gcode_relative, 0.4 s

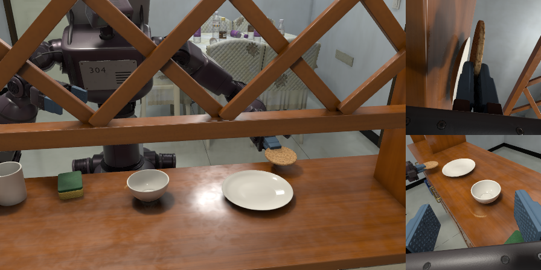R 541 -82 236, 52 84 -16, 85 -52 3, 94. L 549 524 51, 98 13 -13, 13 2 99, 5. Camera 1603 134 629, -89 13 -44, 14 99 1

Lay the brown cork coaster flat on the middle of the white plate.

T1 G91 G1 X0.0 Y0.1 Z0.0
T2 G91 G1 X68.7 Y-48.2 Z37.1 A-2.5 B15.5 C2.4 S0.2
